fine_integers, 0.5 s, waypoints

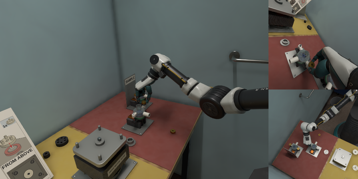R 634 -385 125, 0 0 -100, 82 58 0, 9, tips 15 29 124, 15 62 125, 7 45 63, -10 43 56, -22 42 51. Base. Camera 232 261 526, 53 -75 -40, -83 -55 -7
63414,-38459,12477,14456,27866,21,924,1539,2891,12402,1538,6166,12518,695,4464,6251,-985,4333,5554,-2180,4165,5051,0,0,0

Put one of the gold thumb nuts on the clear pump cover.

63431,-38478,11657,14771,27727,35,0,1618,4446,11955,1773,4728,12051,690,4466,6242,-997,4359,5535,-2144,4164,5051,0,-7,-4
